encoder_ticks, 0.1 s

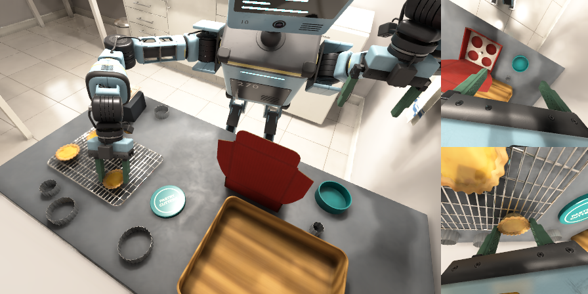R joints 136 56 -101 86 85 -59 20, 686 -365 44, 50 10 -86, -21 98 0, 61. L joints 169 38 -95 81 -59 116 -132, 499 253 329, 0 0 -100, 0 100 0, 110. Torso joints 246. Base. Camera 982 3 628, -65 -12 -75, -24 97 6
3599,2683,904,3024,3019,1377,2279,61,3975,2485,965,2964,1378,3365,544,110,246,0,0,2048

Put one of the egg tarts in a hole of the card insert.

3646,2681,903,3035,3041,1338,2283,57,3974,2486,964,2966,1378,3364,544,110,247,0,0,2048
